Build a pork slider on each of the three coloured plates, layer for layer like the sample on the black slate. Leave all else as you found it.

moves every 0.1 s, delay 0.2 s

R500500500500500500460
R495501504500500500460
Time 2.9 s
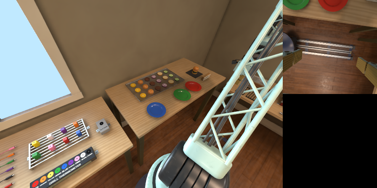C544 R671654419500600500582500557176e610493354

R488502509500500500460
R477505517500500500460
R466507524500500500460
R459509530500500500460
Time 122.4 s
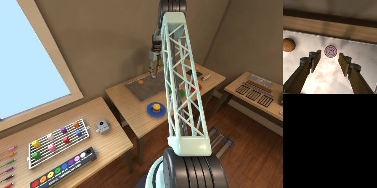C544 R531678514500600499582500557064e530531414

R500520505
R500528505
R500525502500500500486
R500516500
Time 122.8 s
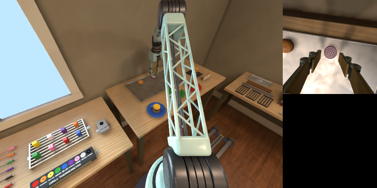C544 R531683515500600500582500557064e530536416

R500508500
hold
hold
hold
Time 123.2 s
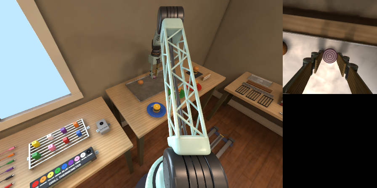C544 R531689515500600499582500557051e530539417

hold
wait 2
R499490500
R499480496
R499472481
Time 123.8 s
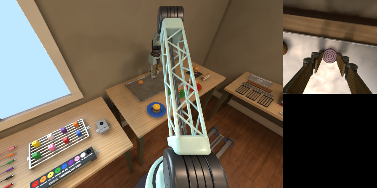C544 R530688515500600500582500557051e530538417

R498473464
R497480451
R496487444
R496494441
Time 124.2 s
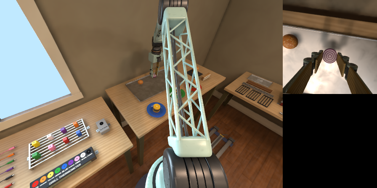C544 R530677503500600501582499557051e530521408

R496495441
R496495441
R496495441
R497494441
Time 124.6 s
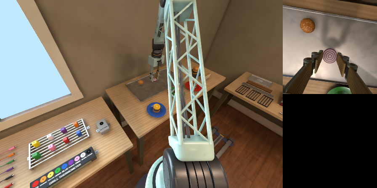C544 R528675478500600502582498557051e528504396

R497494441
R497495441
R496495441
R497495441
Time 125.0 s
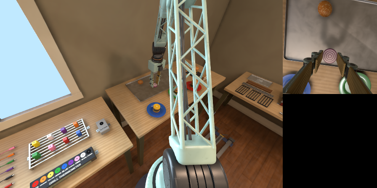C544 R526673454500600502582498557051e527491385

R497495441
R497495441
R496495442
R496496446
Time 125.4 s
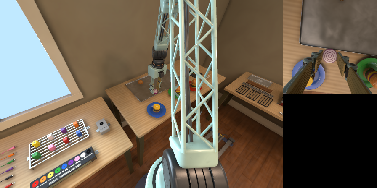C544 R525671430500600502582498557051e526481374

R497496454
R498497466
R499498478
R500500490
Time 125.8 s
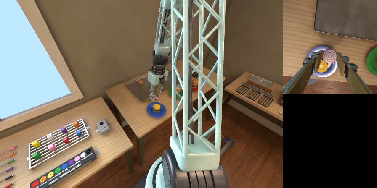C544 R523669411500600502582499557051e525475365

hold
hold
hold
hold
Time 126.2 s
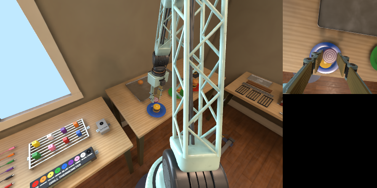C544 R523669408500600500582500557051e525474364

R502501491
R505503482
R507507476
R507512477
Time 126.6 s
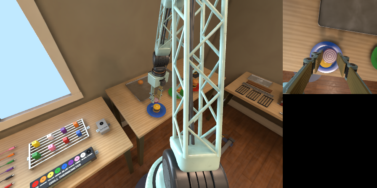C544 R524669405500600500582500557051e526474364

R504516484
R501515493500500500514
R500510499
R500504500
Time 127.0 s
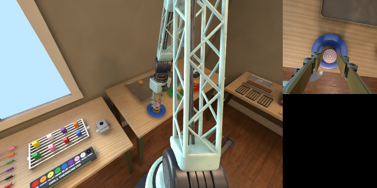C544 R526675398500600501582500557051e527476367

hold
hold
hold
hold
R499492503
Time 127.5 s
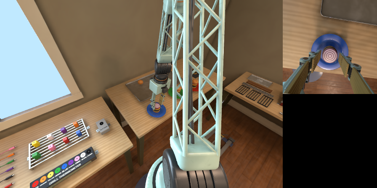C544 R526676398500600500582500557065e527477368

R497484509500500500507
R491484524
R485492541
R481500552
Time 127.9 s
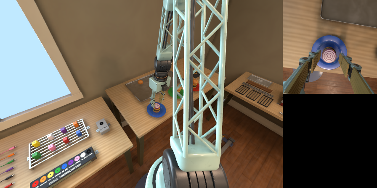C544 R524671403500600501582500557072e526475365

R481503554
R480505554
R480506555
R480506554
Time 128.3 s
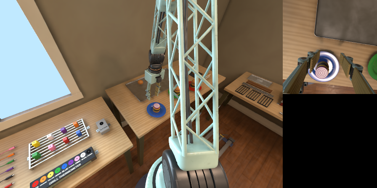C544 R516672424501600499582500557072e521481373

R480506554
R480506555
R481505554
R481506555
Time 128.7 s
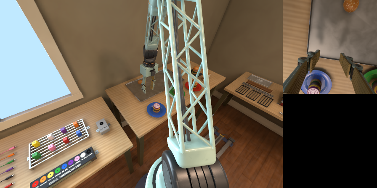C544 R508674446501600498582500557072e516491383

R480506554
R480506555
R481506554
R483506549
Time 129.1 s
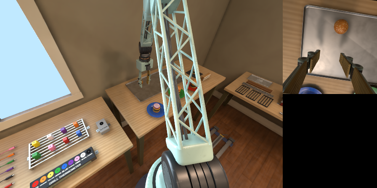C544 R500676469501600498582501557072e511502393

R485505542
R489503531
R492502521
R496502510
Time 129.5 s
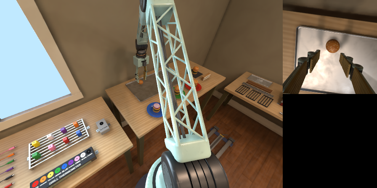C544 R494677486501600498582501557072e508514401

hold
hold
hold
R500510503
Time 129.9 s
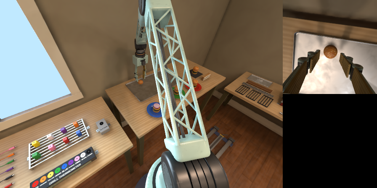C544 R493678489500600500582500557072e508515402

R499519505
R499527504
R499525501500500500483
R500517500
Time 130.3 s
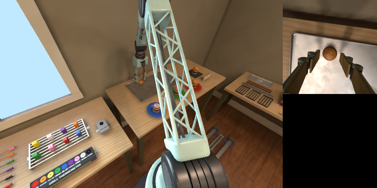C544 R493684490500600500582500557072e507519405

R500508500
hold
hold
hold
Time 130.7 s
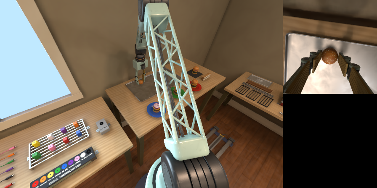C544 R493689490500600500582500557055e507522407

R500500500
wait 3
R500491500
R501482497
R505472485
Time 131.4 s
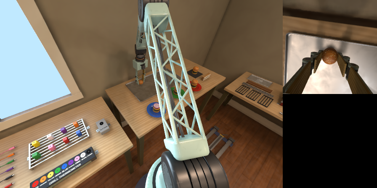C544 R493689490500600500582500557055e507521406

R510471472
R515477459
R518486452
R519493449
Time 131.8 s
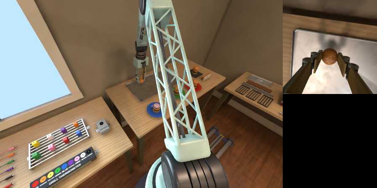C544 R496678483500600501582499557055e509508398

R519492448
R519492448
R519493448
R519493448
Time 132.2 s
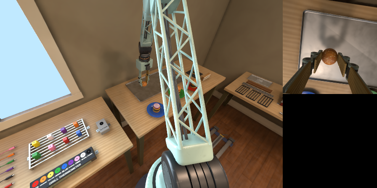C544 R503674461500600502582499557055e514495387

R519493448
R519493449
R519493449
R519493449
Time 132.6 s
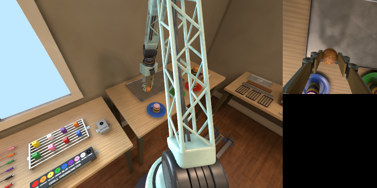C544 R511671440500600502582499557055e518484376

R518493449
R517493454
R515495461
R511496472
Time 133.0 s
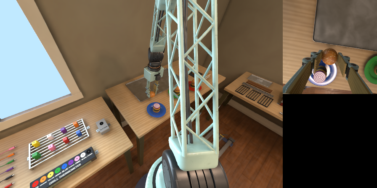C544 R518668419500600502582499557055e523476366

R506498482
R503499492
hold
R500500501
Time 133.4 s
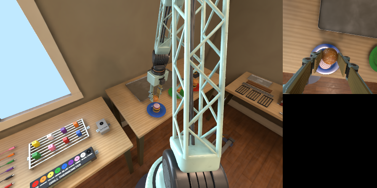C544 R522667408500600501582500557055e525473362

hold
hold
hold
R503501491
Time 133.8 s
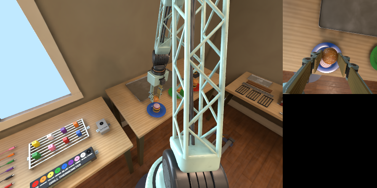C544 R522667408500600500582500557055e525473363

R506503482
R509507477
R508512478
R506515485
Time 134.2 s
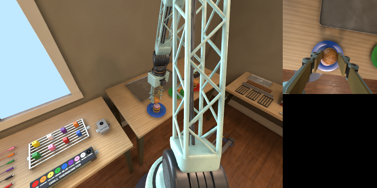C544 R524668403500600500582500557055e526472362

R502514493499500500516
R500510498
R500505500
hold
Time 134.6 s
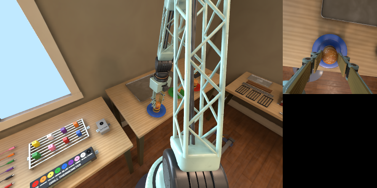C544 R526673398500600500582500557059e527475366

hold
hold
hold
R500493500
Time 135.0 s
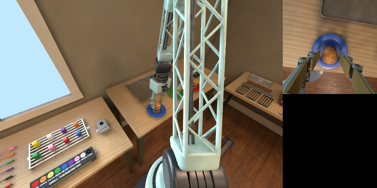C544 R526674398500600500582500557071e527476367

R500483500500500500540
R500469500500500500540
R500460504500500500540
R501456513500500500540
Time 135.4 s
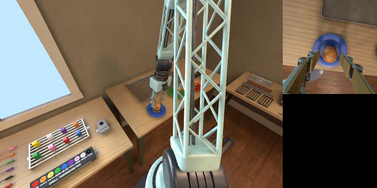C544 R526667398500600500582500557082e527471360

R502458524500500500540
R502465535499500500540
R502472541499500500540
R502479539500500500537
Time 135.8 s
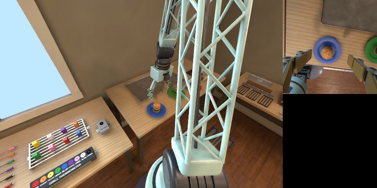C544 R526650407500600500582500557140e528463348

R503483533
R502487523
R501492516
hold
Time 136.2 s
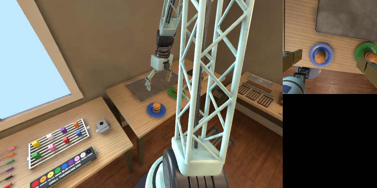C544 R527642420500600499582501557176e529464349

hold
R500500501
hold
hold
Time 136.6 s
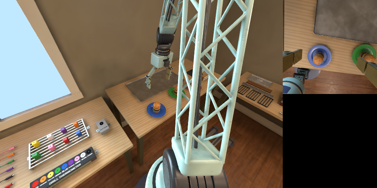C544 R528641422500600500582500557176e529464349

hold
hold
hold
hold
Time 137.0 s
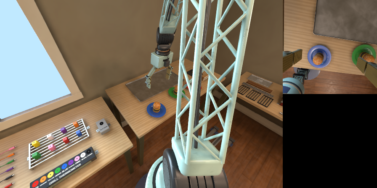C544 R527641422500600500582500557176e529464349

hold
hold
hold
hold
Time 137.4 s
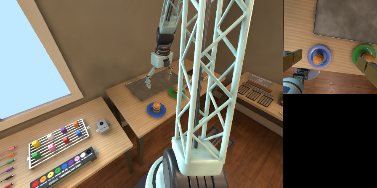C544 R527641422500600500582500557176e529464349

done
